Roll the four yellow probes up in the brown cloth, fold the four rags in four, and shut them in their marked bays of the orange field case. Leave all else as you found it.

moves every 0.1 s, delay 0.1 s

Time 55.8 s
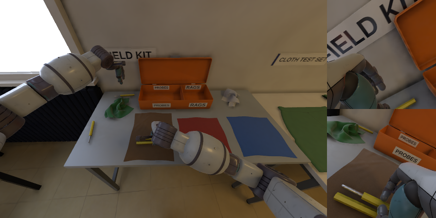C545 R486651340486599500499500600001t524542632i527571635m509555581e600630278 L424611435499599510509510401032t522468653i529416655m506416654e369568303 E500545

R500501500501500500500
R500502500501499500500
hold
hold
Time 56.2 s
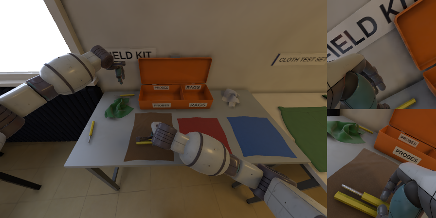C545 R486652340486599500498499600001t524542632i527571635m509555581e601630277 L424611435499599510509510401032t522468653i529416655m506416654e369568303 E500545

hold
Rt500502500i500498500
Rt500501500i500499500
Rt500499500i500501500
hold
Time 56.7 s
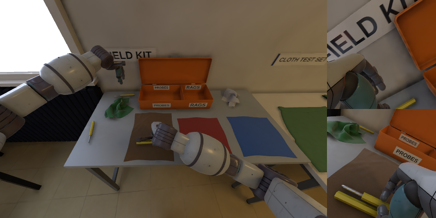C545 R486652340486599500498499600001t524542633i527571635m509555581e601630277 L424611435499599510509510401032t522468653i529416655m506416654e369568303 E500545

Rt500498500i500502500
Rt500498500i500502500
Rt500495500i499505500m500500501
Rt500496500i499506500m500499506
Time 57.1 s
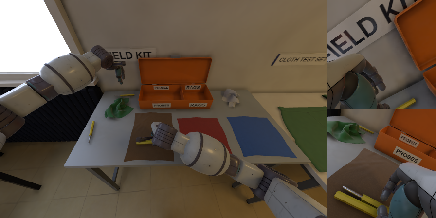C545 R486652340486599500498499600004t524540633i527573635m509555581e601630277 L424611435499599510509510401032t522468653i529416655m506416654e369568303 E500545

Rt500498500i499505500m500499508
Rm500500508
Rm500500506
hold
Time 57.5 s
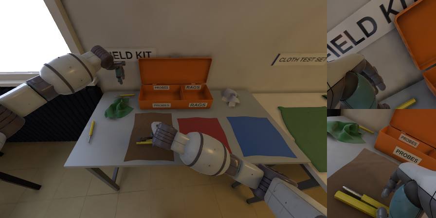C545 R486652340486599500498499600010t524536633i526579635m509554589e601630277 L424611435499599510509510401032t522468653i529416655m506416654e369568303 E500545

Rm500500502
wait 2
Lt500501500i500498500m500501500
Lt500511502i499487502m500509495
Lt500527502i496471502m501526473
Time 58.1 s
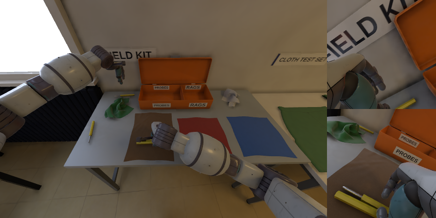C545 R486652340486599500498499600010t524536633i526579635m509554592e601630277 L424611435499599510509510401032t522468653i530415655m506416654e369568303 E500545

Lt500538499i494466499m502527454
Lt501530497i494471495m501514453
Lt500520497i497483496m501504473
Lt500509498i498492498m501501487
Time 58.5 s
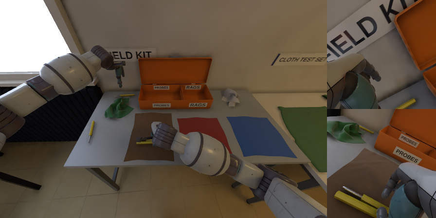C545 R486652340486599500498499600010t524536633i526579635m509554592e601630277 L424611435499599510509510401073t522505654i524378655m508445607e369568303 E500545

Lm501501493
hold
R500498500500500499500 L500501500t500497501i500503501
R500494500 L499502501
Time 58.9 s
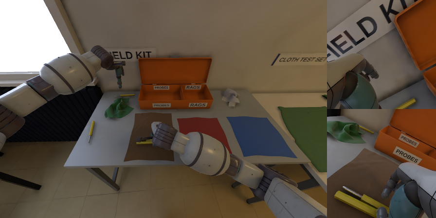C545 R486652340486599500498499600010t524536633i526579635m509554592e601630277 L424611435499599510509510401084t522513652i522372653m509445593e369568303 E500545

R500488500500500498500 L498504501499500500500t500493501i500503501
R500482500499501497500 L497507502t500493501i500505501
R504478501499501496500 L497509503499501500500t500492500i500508500
R510476503500501495500e499488516 L496512503499501500500t499491500i499509500
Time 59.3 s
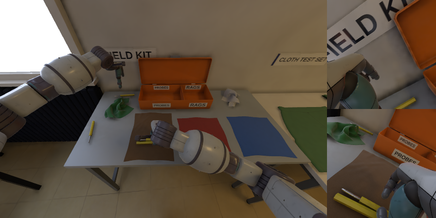C545 R486647340488599500499500600010t524536633i526579635m509554592e599629280 L423612436499600509509509401075t522506654i522377655m509445593e370568303 E500545

R518478505500501495500e508485513 L495512503498500500500t499490500i499509500
R525482506 L496513504498500500500t500490500i500509500
R529487507499500498500 L497513504t500490499i500510499
R531490508 L498514503499500500500t500491495i500510494
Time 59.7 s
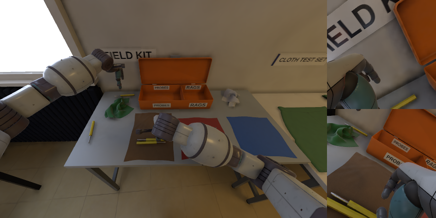C545 R493639342494600500500500600010t524536633i526579635m509554592e602624284 L421617437500600507508507401056t521494654i521389655m509445593e371569304 E500545

R531491508 L497513503499500500500t501490488i501510488
R531491508500500499500 L496512504499500500500t503490484i503509485
R531491508e526485494 L497513504499500500500t502494487i503508487
R530491507500500499500e526484495 L499513504499500500500t501494492i502509493
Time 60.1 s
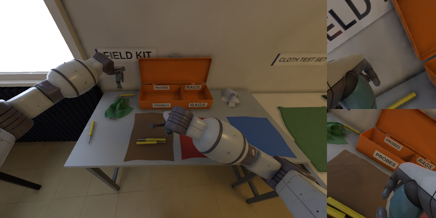C545 R506635345495600500500500600010t524536633i526579635m509554592e612620281 L420623439500600505508505400034t523480642i523404642m509445593e373571305 E500545

R531491508500500499500 L499514504499500500500t500493496i501509497
R530491507500500499500 L499513504499500500500t500490498
R530490508500500499500 L498512504i500505500
R531490508 L499513503499500500500t500496500i500501500
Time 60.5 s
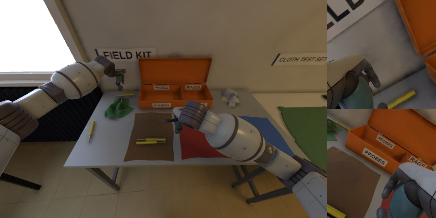C545 R520630348497600500499500600010t524536633i526579635m509554592e624612277 L419628440500600503508503400018t524469634i525416635m509445593e375574306 E500545

R531490508500500499500 L499514503t501501498i501507498m500500499
R531491507500500499500 L499514503t500504500i500501500m499500500e504501503
R531491507 L499513504499500500500t500499500
R531491508500500499500 L498513504t500498500i500501500
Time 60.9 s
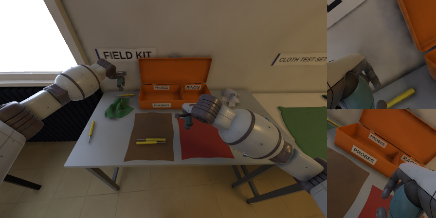C545 R531627351498600500499500600010t524536633i526579635m509554592e631608274 L419633441500600502508502400015t524469633i526420634m509445592e377575307 E500545

R530491508500500499500e521481490 L500514503t501491497i502509496m500500497
R530491508500500499500 L499514503t500499500i500499500m500500501
R528490507500500499500 L499511504499500500500t500500501
R525492506 L499510503
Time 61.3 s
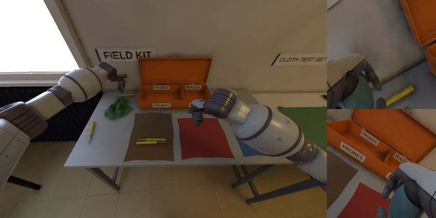C545 R545623355499600500499500600010t524536633i526579635m509554592e642599268 L419640443500600501508501400010t524464632i527422634m508445592e380577308 E500545

R520494505 L500508502
R515496503 L499507502
R509497502500500499500
hold
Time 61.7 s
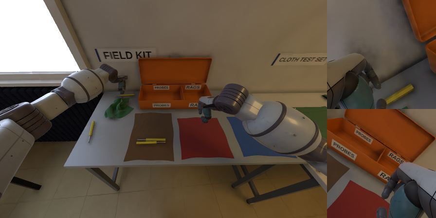C545 R552621356500600500499500600010t524536633i526579635m509554592e645596266 L418643444500600500508500400013t524465633i526418635m508445593e382578309 E500545

L500500500
hold
hold
hold
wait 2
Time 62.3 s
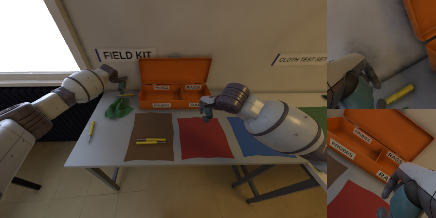C545 R553620356501600500499500600010t524536633i526579635m509554592e645595266 L418643444500600500508500400013t524465633i526418635m508445593e382578309 E500545

L500502500
L500504500
L501507500
L501508500
L501511500
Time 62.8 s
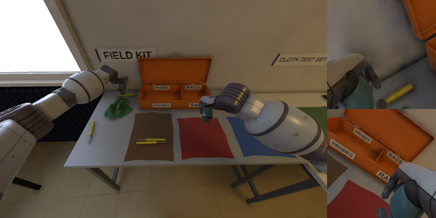C545 R553620356501600500499500600010t524536633i526579635m509554592e645595266 L418645444500600500508500400013t524465633i526418635m508445593e382578309 E500545

L501513500
L501514500
L501513501
L500511501
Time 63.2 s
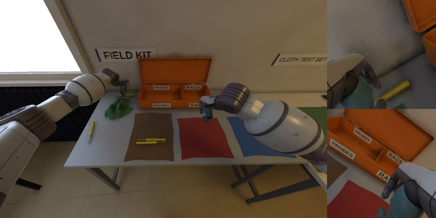C545 R553620356501600500499500600010t524536633i526579635m509554592e645595266 L419650444500600500508500400013t524465633i526418635m508445593e384581309 E500545

L500510500
L500507500
L501505500
hold
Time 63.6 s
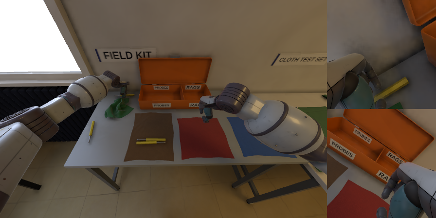C545 R553620356501600500499500600010t524536633i526579635m509554592e645595266 L419653444500600500508500400013t524465633i526418635m508445593e385582309 E500545

hold
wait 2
L500501500
L500503500
L500504500
